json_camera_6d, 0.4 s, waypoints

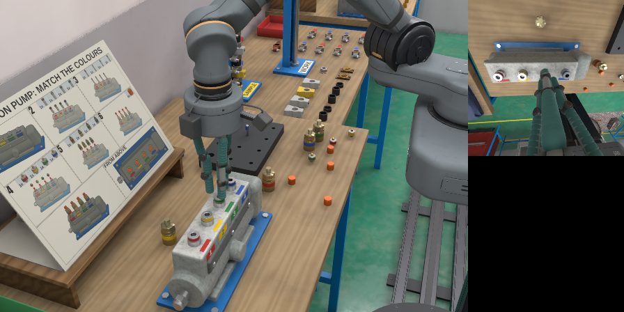R -29 58 963, 3 83 55, -37 -51 78, 19. Base. Camera 1512, -3 -83 -56
{"arm": {"position": [-0.029, 0.058, 0.963], "rotation": [-0.930, 0.226, -0.290, -0.367, -0.508, 0.780], "gripper": 0.019}, "base": [0.000, 0.000, 0.000]}

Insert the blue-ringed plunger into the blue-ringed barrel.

{"arm": {"position": [-0.018, 0.002, 1.018], "rotation": [-0.930, 0.225, -0.290, -0.367, -0.507, 0.780], "gripper": 0.022}, "base": [0.000, 0.000, 0.000]}
